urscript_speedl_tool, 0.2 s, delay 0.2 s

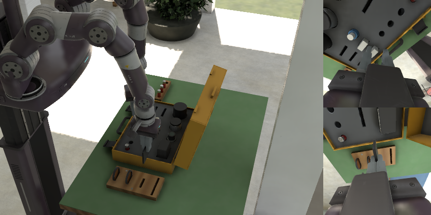R -55 1039 1033, 1 100 -1, 95 -1 -30, 5. L -96 1058 1251, 0 100 -1, -98 0 -20, 29. Base. Camera 1177, 0 64 77, 100 0 0

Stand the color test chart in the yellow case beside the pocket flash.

speedl(in_tool([0.182, -0.034, 0.058, 0.00, -0.01, 0.05]), a=5) # right
rq_move(255) # right
speedl(in_tool([-0.228, -0.160, 0.027, 0.00, 0.00, 0.00]), a=5) # left
rq_move(178) # left
set_base([0.000, 0.000, 0.00])
